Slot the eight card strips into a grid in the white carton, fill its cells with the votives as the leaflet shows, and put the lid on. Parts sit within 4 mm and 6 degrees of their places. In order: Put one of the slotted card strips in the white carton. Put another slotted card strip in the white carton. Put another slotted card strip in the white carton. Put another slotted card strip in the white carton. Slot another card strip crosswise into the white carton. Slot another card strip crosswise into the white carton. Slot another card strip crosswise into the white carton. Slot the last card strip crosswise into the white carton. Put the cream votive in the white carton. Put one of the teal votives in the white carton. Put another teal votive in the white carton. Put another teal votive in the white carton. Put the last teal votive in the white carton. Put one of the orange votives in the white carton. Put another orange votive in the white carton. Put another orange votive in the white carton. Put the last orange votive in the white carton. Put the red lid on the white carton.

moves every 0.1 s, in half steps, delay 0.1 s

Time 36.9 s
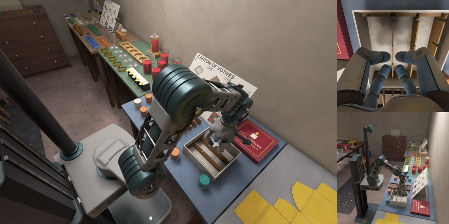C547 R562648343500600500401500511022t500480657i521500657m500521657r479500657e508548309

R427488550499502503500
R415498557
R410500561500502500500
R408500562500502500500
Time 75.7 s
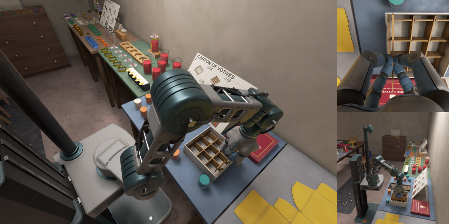C547 R571640323500600500510500599004t500488656i511500657m500511657r488500657e508547301

hold
hold
R499508503499500498500
R499516503499500496500
R499522503
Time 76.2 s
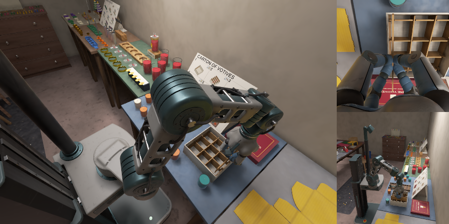C547 R571640323500600500510500599004t500488656i511500657m500511657r488500657e508547301

R499526503
R500530500
R500530500
R500524500
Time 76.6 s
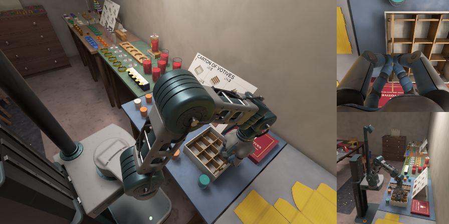C547 R571646323501600500510500599004t500488656i511500657m500511657r488500657e509548302

R500518500
R500510500
hold
hold
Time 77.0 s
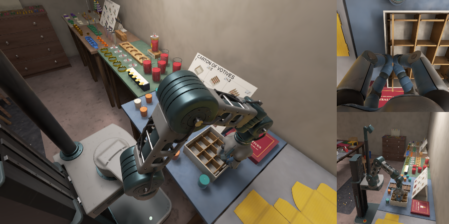C547 R571650323501600500510500599004t500488656i511500657m500511657r488500657e511549303

Rt500509495i485500491m500483490r516500491
Rt500503498i495500497m500494497r505500497
Rt500499500i501500500m500501500r499500500
Rt500497500i503500500m500503500r497500500
Rt500495500i505500500m500505500r495500500
Rt500493500i507500500m500508500r493500500
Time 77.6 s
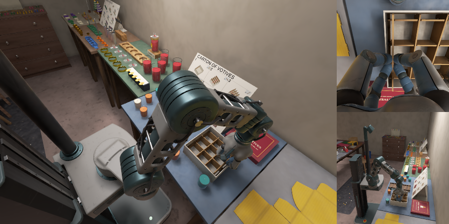C547 R571650323502600500510500599010t500485657i514500657m500514658r485500657e511549303

Rt500494500i506500500m500507499r494500500
Rt500497501m500504500r497500500
Ri501500500m500501500
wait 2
R499488503500498500500t500499500i501500500m500501500r499500500
